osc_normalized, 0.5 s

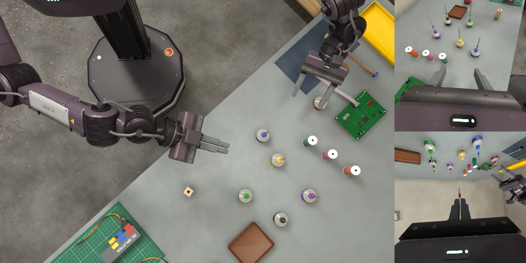R 537 349 248, 28 88 -39, -95 31 4, 3. L 402 616 129, 66 -30 -69, -51 -86 -11, 68. Camera 607 281 994, -15 1 -99, 8 100 0

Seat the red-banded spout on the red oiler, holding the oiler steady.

[0.000, 0.083, -0.006, -0.029, -0.038, 0.020, 1.00, -0.297, 0.468, -0.267, -0.117, -0.005, 0.400, -0.25]
